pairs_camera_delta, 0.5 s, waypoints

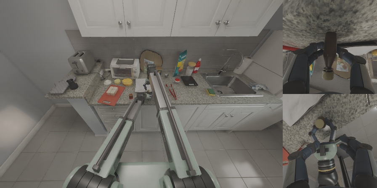R 78 -35 926, 0 71 70, 86 35 -36, 52, tips 0 -35 145, 12 34 147, -12 34 147. L 69 13 1040, 30 -3 95, -92 -28 28, 26, tips 0 22 145, 12 -21 146, -12 -23 147. Camera 1689, 0 -72 -70

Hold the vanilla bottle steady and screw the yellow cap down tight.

R: position x=+0 y=+0 z=+0 grip=-1 thumb thumb_x=+0 thumb_y=+0 thumb_z=+0 index index_x=+0 index_y=+1 index_z=+0 middle middle_x=+0 middle_y=+0 middle_z=+0 | L: position x=+0 y=+0 z=+0 grip=+15 thumb thumb_x=+0 thumb_y=+11 thumb_z=+0 index index_x=+0 index_y=-10 index_z=+0 middle middle_x=+0 middle_y=-10 middle_z=+0
